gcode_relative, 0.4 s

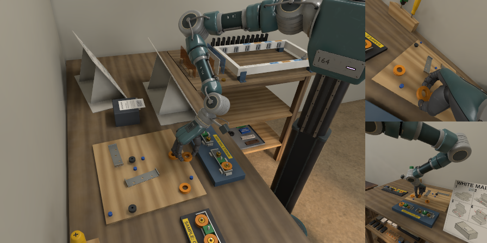R 403 -295 71, -1 0 -100, 87 -50 -1, 33, tips 15 22 124, 24 70 126, 7 70 125, -9 40 59, -21 40 53. Base. Camera 968 119 754, -63 -49 -60, -64 77 4

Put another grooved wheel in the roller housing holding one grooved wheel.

G91 G1 X-74.1 Y42.9 Z13.1 A0.0 B-0.1 C0.2 S17.8
M100 (thumb) 0.9 -0.6 0.2
M100 (ring) -0.9 1.6 -1.6
M100 (little) -0.3 0.8 -1.0
